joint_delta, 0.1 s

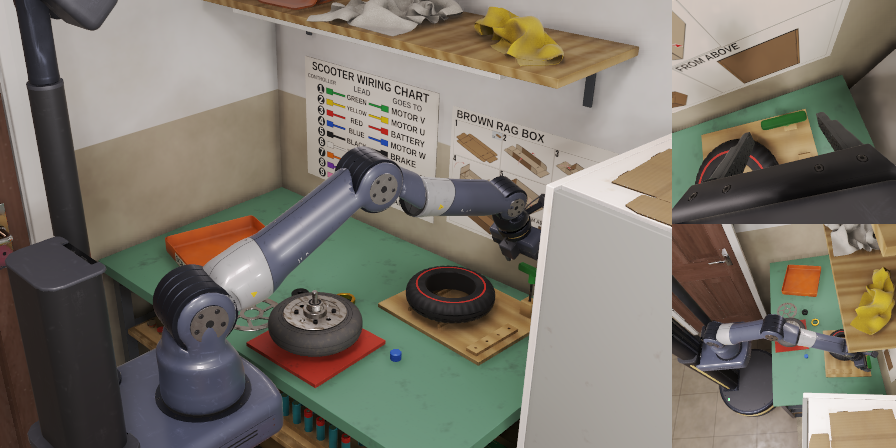R joints 13 71 34 9 46 -16, 808 -152 148, 51 0 -86, -3 -100 -2, 92. Torso joints 552. Base. Camera -595 -1011 1060, 62 64 -45, 72 -70 -1

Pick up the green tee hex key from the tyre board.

R498540454499502500500 B500500500
